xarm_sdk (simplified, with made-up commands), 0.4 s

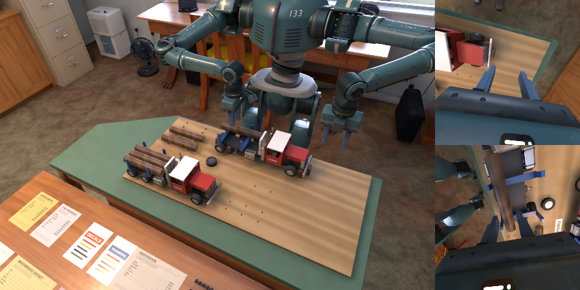R 354 -59 143, 0 1 -100, 100 2 0, 37. L 365 306 187, 0 0 -100, -1 100 0, 50. Base. Camera 1116 342 845, -61 -39 -69, -49 87 -6
right.set_servo_cartesian([353.5, -58.6, 142.9, -179.9, -0.4, 91.0])
right.set_gripper_position(287)
left.set_servo_cartesian([364.7, 306.1, 186.9, 180.0, 0.0, -179.4])
left.set_gripper_position(385)
base.move(0.0, 0.0, 0.0)

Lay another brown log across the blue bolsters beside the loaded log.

right.set_servo_cartesian([376.1, -164.1, 148.1, -179.8, -0.3, 91.0])
right.set_gripper_position(367)
left.set_servo_cartesian([364.9, 305.9, 186.8, 179.9, -0.1, -179.4])
base.move(0.1, 0.0, 0.0)
